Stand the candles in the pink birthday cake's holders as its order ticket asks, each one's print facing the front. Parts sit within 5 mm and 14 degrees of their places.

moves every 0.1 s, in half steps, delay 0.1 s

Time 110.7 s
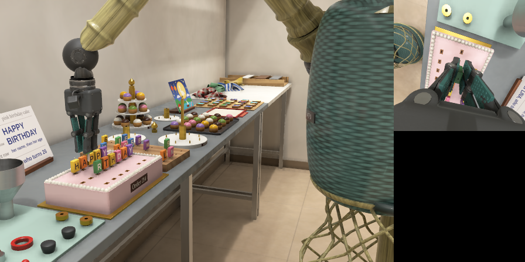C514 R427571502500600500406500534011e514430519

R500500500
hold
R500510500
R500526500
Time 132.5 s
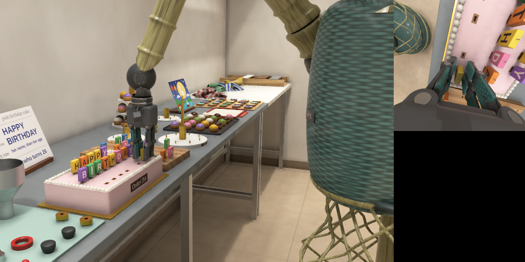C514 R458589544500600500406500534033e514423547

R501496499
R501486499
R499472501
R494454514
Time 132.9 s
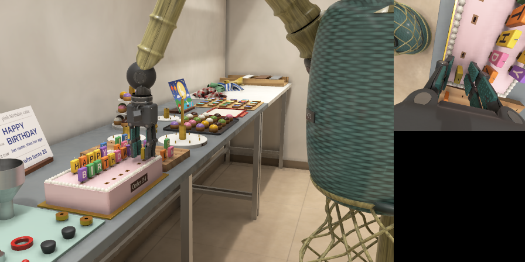C514 R458587544500600500406500534035e515422547

R487444530500502500500
R474458556
R461482580e494504559
R454500593500502500500e481516566
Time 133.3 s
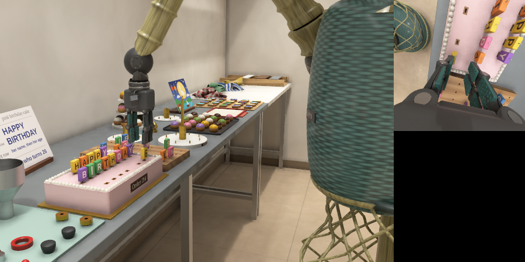C514 R455578551499600500406499535035e520418552

R456504595e478520564
R457502593500502500500e478522561
R459502592501504499500e480524559
R457508593
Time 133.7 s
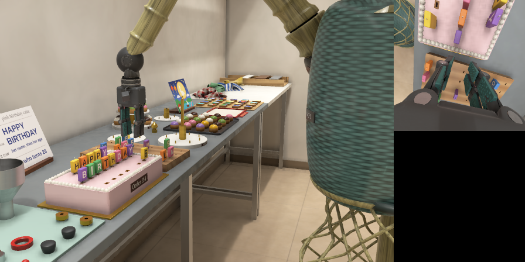C514 R446578571500600499407500536035e516421567

R456512592501502501500
R463518582
R469522568
R474526554
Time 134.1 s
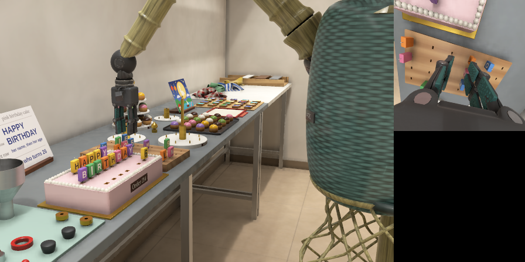C514 R436581593500600499407500538035e512428579

R481528538
R489524523
R494516511
R497506503
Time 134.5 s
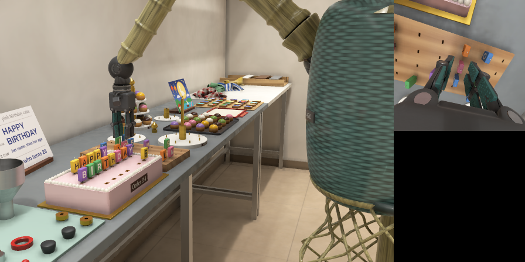C514 R432587600500600500407500538035e507434585

hold
hold
hold
R500516500
R499532499
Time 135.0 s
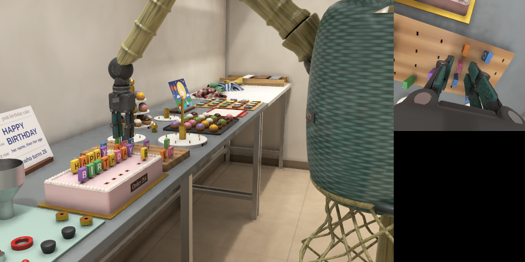C514 R432588601500600500407500538035e507435585

R499540499e480526508
R499538499e482524510
R501530499e484520507
R501518499
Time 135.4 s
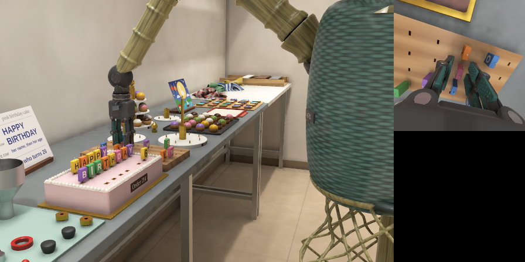C514 R432595600500600500407500538035e503440586

R500508500
R500502500
hold
R501500499500500500466
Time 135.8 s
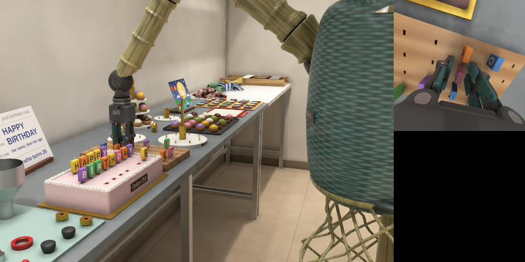C514 R432598600500600500407500538035e502441587

hold
hold
R500498500
R500496500
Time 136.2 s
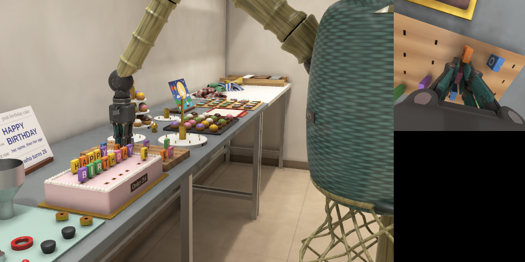C514 R432598600500600500407500538011e502441587

R500482500
R501464499
R503436497
R504412490
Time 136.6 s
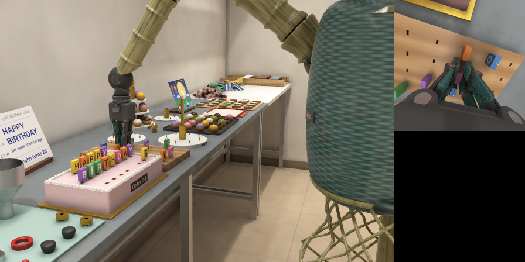C514 R432595600500600500407500538011e503439586

R510404473500498500500e551440480
R517410452e551442469
R526436427e541450451
R532462407500498497500e530460439
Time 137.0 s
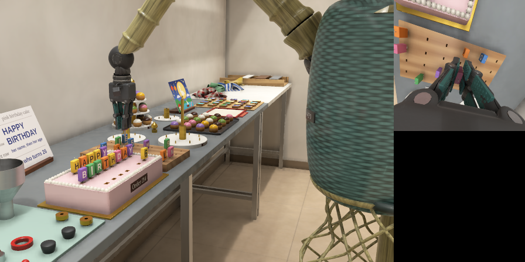C514 R434576595499600500407499537011e514427582

R536486397e520472435
R537498396e516478436
R539502397500498500500e516480436
R537500396
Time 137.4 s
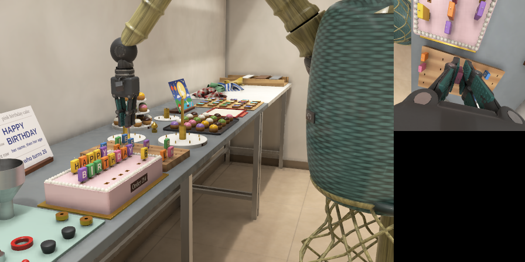C514 R440571577500600500407500536011e519420567

R536502397
R536502400499498499500
R532500410
R527500422
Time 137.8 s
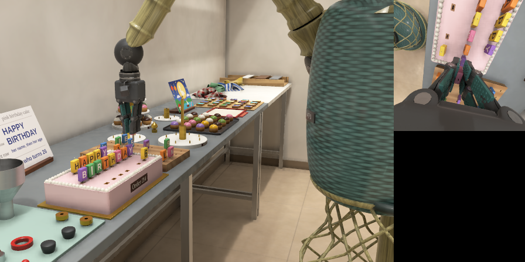C514 R448571555500600501406500535011e522416552

R522500436e511494469
R519502451
R511500466
R507500479499498501500
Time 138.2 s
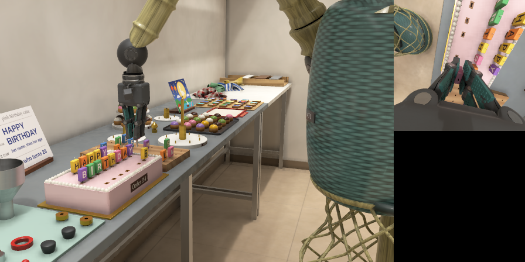C514 R454571538500600500406500534011e525415543

R503500489
R501500496500500500500
hold
hold
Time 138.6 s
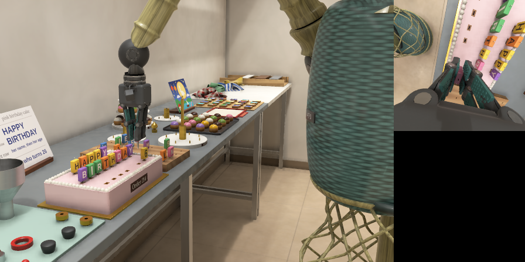C514 R455572535500600500406500534011e525415541

R499516499
R499536499
R497544500
R499540501
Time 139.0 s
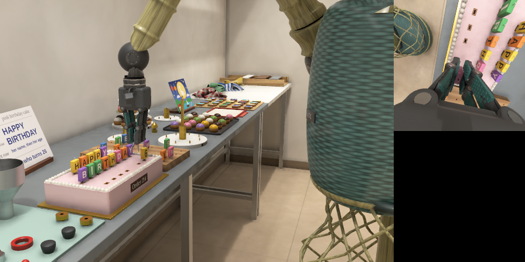C514 R455575534500600500406500534011e523417541

R501532501
R503526503
R503526503
R501526501
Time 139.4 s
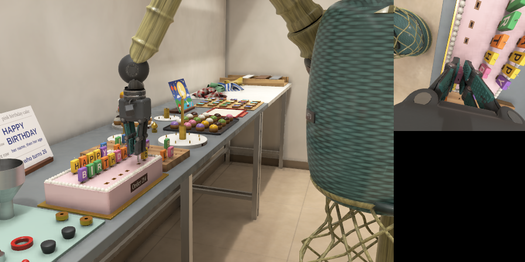C514 R455583535500600500406500534011e518421540

R501524501
R500520500
R500512500
hold
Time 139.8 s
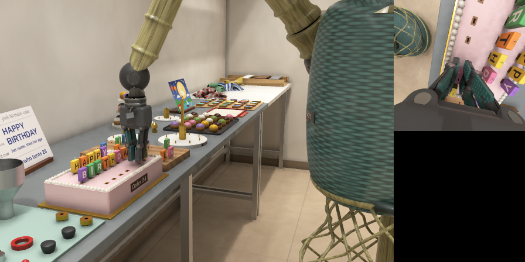C514 R455588535500600500406500534011e514424540

hold
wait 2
R499504501
R499506501
hold
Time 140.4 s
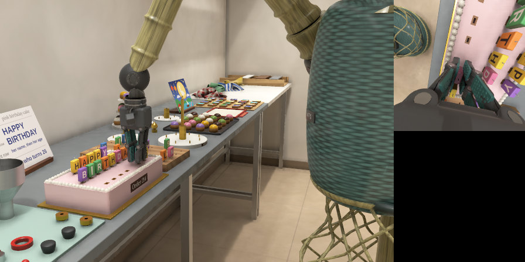C514 R455588535500600500406500534011e514424540

hold
hold
hold
R500504500500500500522
hold
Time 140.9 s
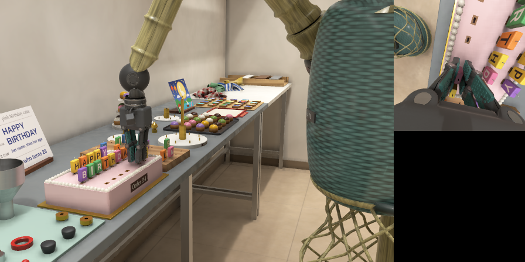C514 R455588535500600500406500534012e514425540

hold
hold
R501492499
R500482500
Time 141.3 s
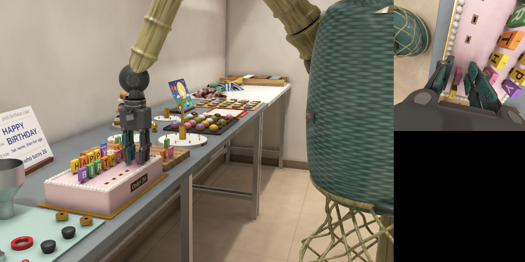C514 R455589536500600500406500534034e514425540

R496464507e521478516
R490446518500502500500
R481450541
R466470568500502500500
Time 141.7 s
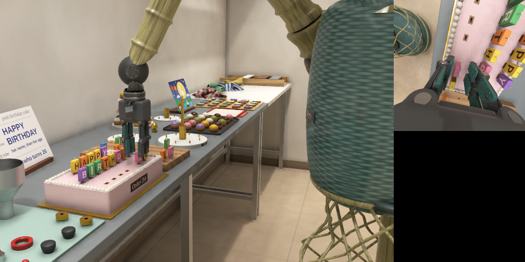C514 R454582537500600500406500534034e518421543

R456492586500502500500
R453502592500502500500
R456504592500502500500e476520566
R454504590e477522565
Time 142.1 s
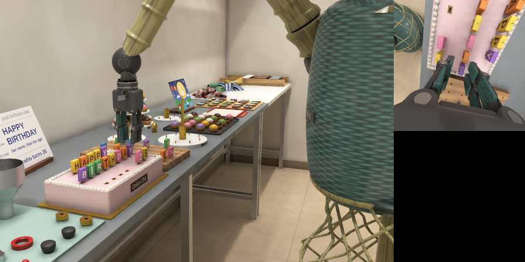C514 R445578554500600500407500536034e516421554

R456506592501502501500e477524559
R454510590501504501500
R459514583
R463520573
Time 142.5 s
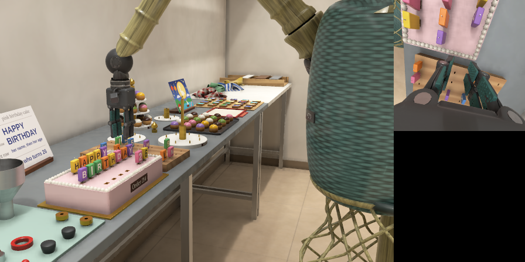C514 R436580574500600500407500537034e511426568

R470526558
R479528544
R484526530
R491520517
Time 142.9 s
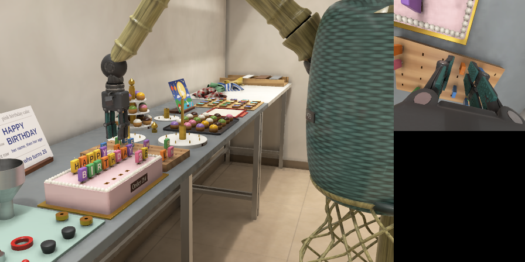C514 R429584587500600500407500538034e506433576

R496512507
R499504501500500500500
hold
hold
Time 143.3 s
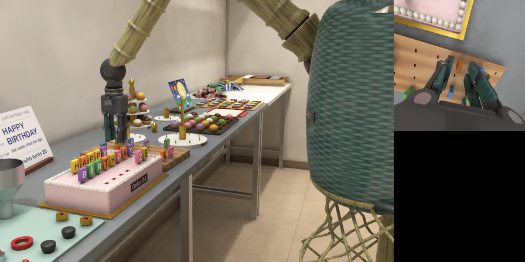C514 R427588590500600500407500538034e504436578

hold
hold
R501496499
hold
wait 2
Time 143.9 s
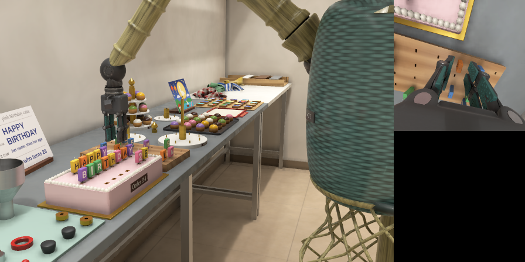C514 R428588590500600500407500538034e504436578

R501514499
R501530499e486518508
R499542499
R497542500
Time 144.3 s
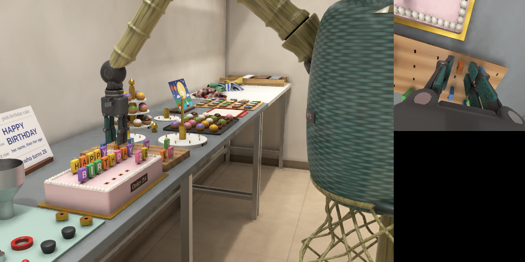C514 R428589590500600500407500538034e502438578

R500530500
R501518499
R501506499
R501502499
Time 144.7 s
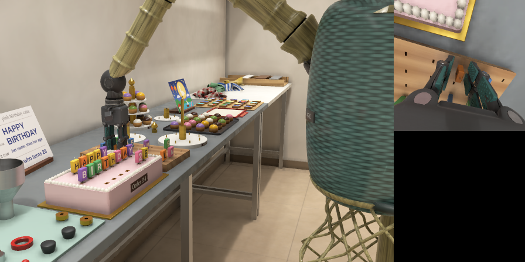C514 R428598590500600500407500538034e499442579

hold
R500500500500500500467
hold
hold
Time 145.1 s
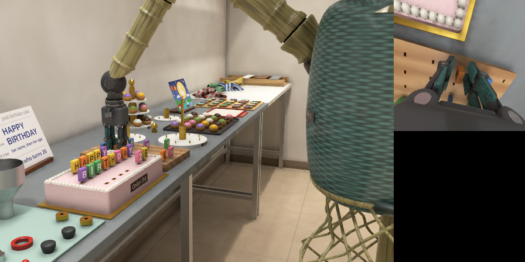C514 R428598590500600500407500538022e499442579

hold
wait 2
R501490499
R501474499
R500446497
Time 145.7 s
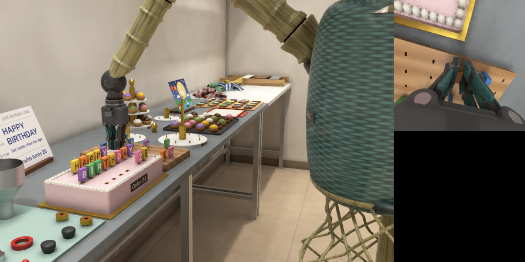C514 R428597590500600500407500538011e499442579

R503418494500498500500
R509402480e551442486
R514402458e554438475
R522424431e545446455
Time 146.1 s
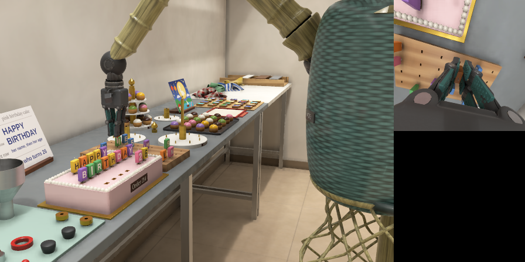C514 R429579587499600500407500537011e507432577

R527454408501498499500e533460439
R532482396
R533496391
R535500390499498499500
